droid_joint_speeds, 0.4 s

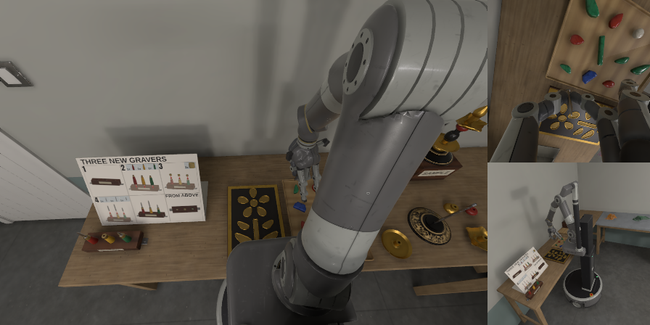R joints 13 13 -2 131 -15 46 141, 419 -103 153, -7 -3 -100, -96 -27 8, 1, tips 0 -13 175, 30 102 174, 0 11 177, -30 100 174. Torso joints 753. Base. Head -6 54. Camera 13 149 832, 58 -6 -81, -10 -100 0

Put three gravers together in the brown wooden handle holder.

[-0.47, -0.26, 0.36, 0.28, -0.07, -0.01, -0.02, 1.00, 0.000, 0.000, 0.000, 0.000, 0.000, 0.000, 0.000, 0.000, 0.000, 0.000, 0.000, 0.000, 0.000, 0.000, 0.000, 0.000, 0.00, 0.00]
